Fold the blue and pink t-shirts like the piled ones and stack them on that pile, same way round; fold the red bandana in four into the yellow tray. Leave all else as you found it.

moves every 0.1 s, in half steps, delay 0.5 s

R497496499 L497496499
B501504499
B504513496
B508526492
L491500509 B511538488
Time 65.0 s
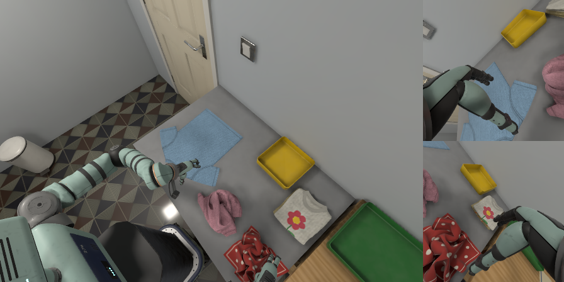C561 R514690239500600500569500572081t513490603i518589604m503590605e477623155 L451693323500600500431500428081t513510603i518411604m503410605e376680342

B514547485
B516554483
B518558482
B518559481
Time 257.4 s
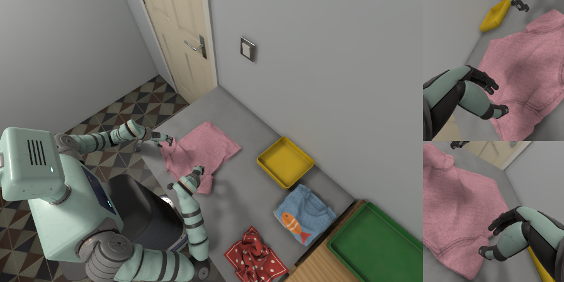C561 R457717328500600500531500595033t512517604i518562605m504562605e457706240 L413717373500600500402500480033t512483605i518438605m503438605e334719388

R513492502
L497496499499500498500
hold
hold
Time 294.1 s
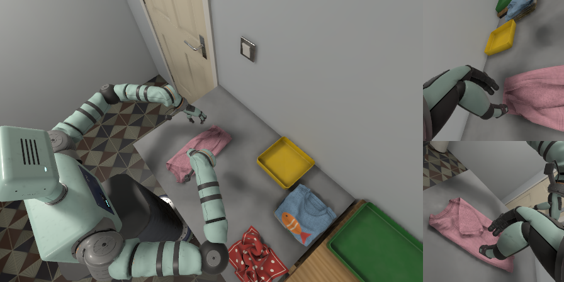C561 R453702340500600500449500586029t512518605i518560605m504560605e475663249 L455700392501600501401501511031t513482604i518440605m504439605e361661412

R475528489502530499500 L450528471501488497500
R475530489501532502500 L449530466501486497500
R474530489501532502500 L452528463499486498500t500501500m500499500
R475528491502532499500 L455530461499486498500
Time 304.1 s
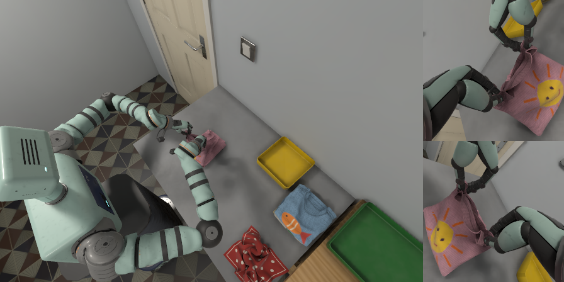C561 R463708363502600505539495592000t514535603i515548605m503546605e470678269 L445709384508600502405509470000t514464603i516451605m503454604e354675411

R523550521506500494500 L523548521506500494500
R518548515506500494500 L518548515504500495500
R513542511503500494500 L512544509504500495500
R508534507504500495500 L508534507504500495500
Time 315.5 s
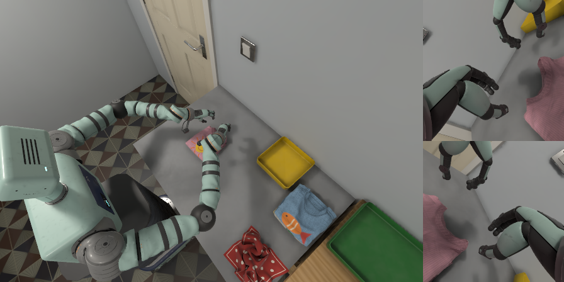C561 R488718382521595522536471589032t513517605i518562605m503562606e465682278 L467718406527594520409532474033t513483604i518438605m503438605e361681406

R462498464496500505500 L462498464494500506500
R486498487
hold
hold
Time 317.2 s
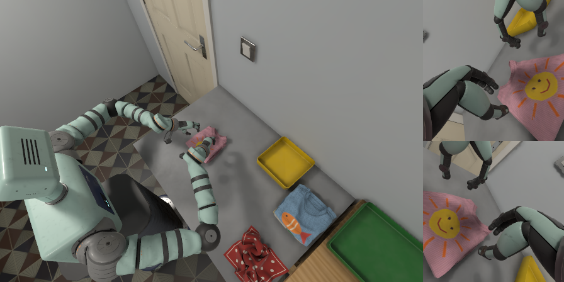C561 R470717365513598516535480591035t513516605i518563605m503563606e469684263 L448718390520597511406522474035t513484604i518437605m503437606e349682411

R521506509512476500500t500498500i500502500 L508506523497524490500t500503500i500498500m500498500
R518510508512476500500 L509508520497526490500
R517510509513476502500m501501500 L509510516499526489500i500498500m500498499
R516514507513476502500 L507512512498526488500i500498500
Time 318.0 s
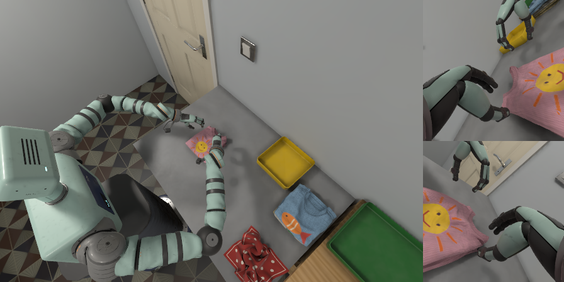C561 R479720370503595532507468594040t512513605i518566605m503565606e470681261 L453720399534594499406534504043t512489604i518433605m503433606e345676414

R501518502509480500500 L498518501499522489500
R498524501507486501500m500501500 L499524498500518491500
R494532501504492500500 L502532495500510496500
R492536502 L505536493
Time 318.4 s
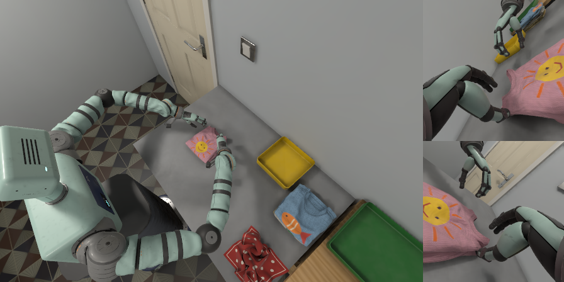C561 R483724372496591541491459591042t512512605i518567605m503567606e467687263 L455724402541591491411542519047t512490604i518431605m503431605e347674414

R491538505 L506538490
R493526504 L502526492
R496508500
L499498498
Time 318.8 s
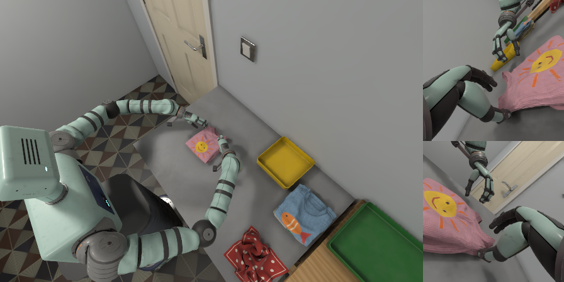C561 R483729372490589545480453586043t512512605i518567605m503568605e463694268 L456729402544588484417547531050t513492604i518430605m503429605e347689408

hold
Lt499501500
hold
hold
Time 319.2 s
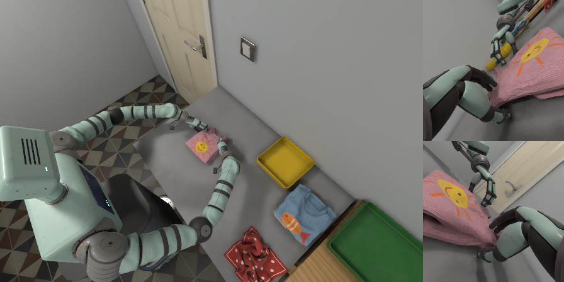C561 R481736374490588546479453586043t512512605i518567605m503568605e460696270 L457736401544588484418547531050t513492604i518429605m503429605e349693405

R500496500
Lt499501501
hold
hold
Lt499502500
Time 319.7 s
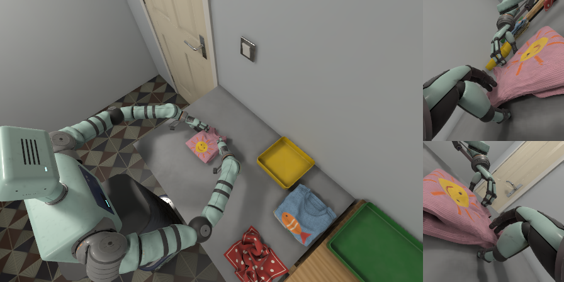C561 R481736374490588546479453586043t512512605i518567605m503568605e460696270 L457736401544588484417547531050t513491604i518429605m503429605e349693405

hold
Rt501502500i499499500m500499500 L501500497t499499500i500502500m500503500
R498498501t501506499i499496499m500498499 L503500496t500497500i499504500m500502500
Rt500503500i500496500m500496500 L504500495t500489499i499509500m500505500
R498500501t500506499i500496500m500497500 L504502495t501479496i499515498m500508498
R497500502t499500500i500499500m500499500 L504500495t501479495i500515497m500509498
R497498502t500501500i500499500 L503498496t501483495i500513497m500510498
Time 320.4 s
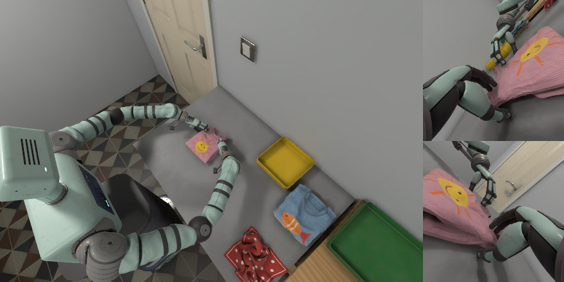C561 R482736374490588546479453586043t512512605i518567605m503568605e460696271 L457736401544588484417547531050t513491605i518429605m503429605e349693405

R497496502t501507499i500495499m500497499 L502496495t500495499i500505499m500506500
R497498502t500500501i500499500m500499500 L503498494t500503502i500501501
R497498502t500503500i500496500m500496500 L504498495t500502502i500501501m500503501
R498498501t500502501i500497501m500496501 L504498495t500503502i500500501
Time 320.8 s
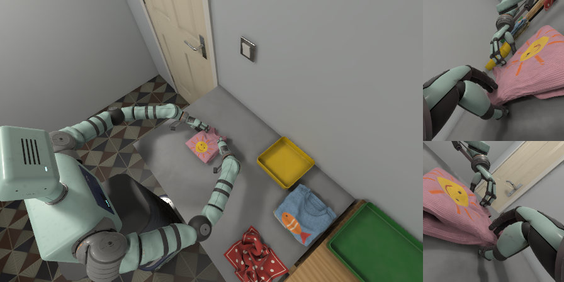C561 R482737374490588546479453586034t513517604i518563605m503564605e460697272 L458737401544588484417547531026t513477603i517441604m503436604e350693405

R498498501t500504500 L504500495t500497500i500503500m500504500
R497498502t500504500i500496500m500496500 L503500496t500498500
R497498502t500505500i500494500m500495500 L503498496t500493498i500506499m500504499
R497498502m500495500 L504498495t500494498m500504499
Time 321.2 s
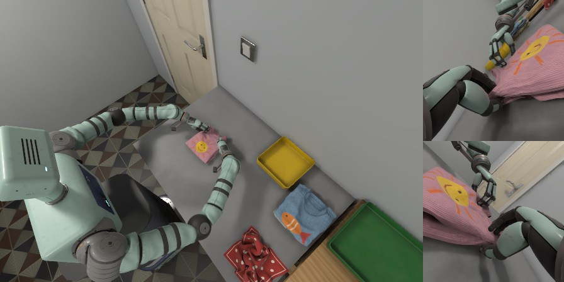C561 R481737375490588546479453586030t513519604i518560605m503563605e459697273 L459738400544588484418547531011t514470602i517448603m503443604e351694404

R497498504t500504500i500495500m500495500 L503500494t501488496i500508498m500506499
R497498504t500504500m500495500 L502500495t501488495i500509497
R498498501t500505500i500496500m500495500 L503498496t502483492i499512495m501506498
R498498501t500503500i500498500m500497500 L504498495t502482492i499514494m501506498
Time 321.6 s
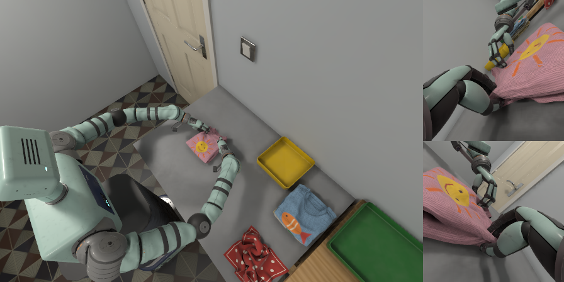C561 R481738376490588546479453586023t513522605i518557606m504559605e459697273 L460738399544588484418547531008t514469603i517450604m503447604e352694403

R497498502t501512496i500491497m500496498 L504498495t502481491m500507498
R497498502t502522491i499484494m500492497 L504498495i500515494m500506498
R497498502t503527486i499481491m500491495 L503498496t502480490i499516493m500507497
Rt503525488 Lt502479490
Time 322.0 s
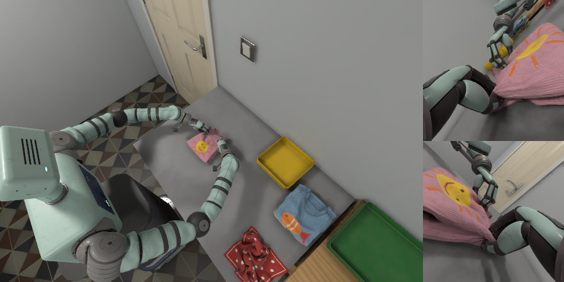C561 R481738377490588546479453586012t513527605i518551606m504552605e458697275 L461739399544588484418547531002t514466602i518453604m503451604e354694403

Rm501492497 Li497516493m500507497
hold
Rm501492497 Lm501508497
Rt504525487i500481491 L499498498t504478489i500517492
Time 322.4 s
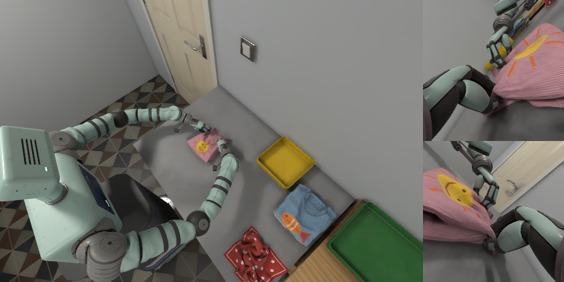C561 R481738378490588546479453586003t513532604i518547605m503549605e458697276 L462739398544588484418547531000t514466602i519453604m503453604e355695402

hold
hold
hold
Rm500491496
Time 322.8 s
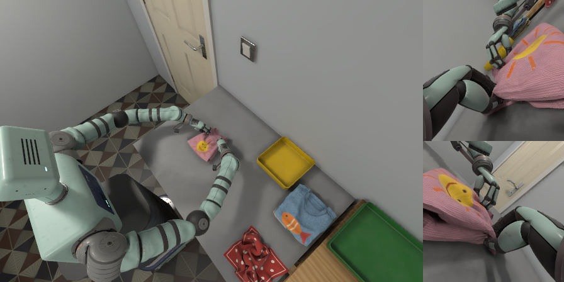C561 R481739378490588546479453586002t512533604i516547605m504548605e458697276 L463739398544588484418547531000t512466602i517454605m503454604e355695402

R498494497502500499500t502526487 L499494498
R498490497503500498500 L496490497503500496500
R498484497506500494500 L496484497506500494500
R498480497507500492500 L497480499505500493500
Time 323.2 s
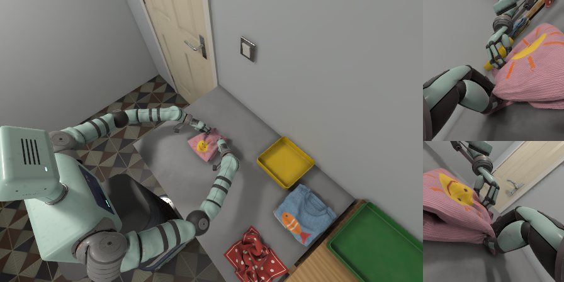C561 R481739378490588546479453586002t514533604i519547605m504548605e458697276 L463739398544588484418547531000t512466602i516454605m504454604e355695402

R497478495507500492500e508496489 L495478498507500492500e492494507
R499476494508500493500 L495476498509500491500
R499474494508500493500 L496474500507500492500
R497478495507500492500 L495478498507500492500
R498480497507500492500 L496480497507500492500
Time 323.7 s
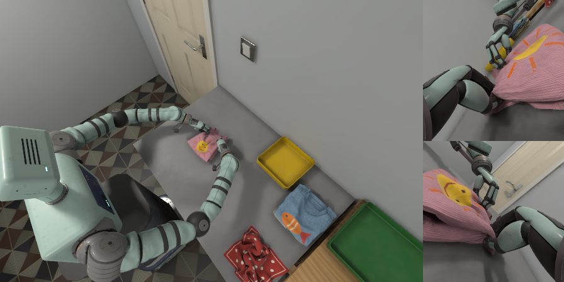C561 R481737378493587548478451585002t514533604i519547605m504548605e458697273 L462737398547587486419549532000t512466602i516454605m504454604e353694403

R498482497506500494500 L497482499506500494500
R498486497504500495500 L497486499503500496500
hold
hold
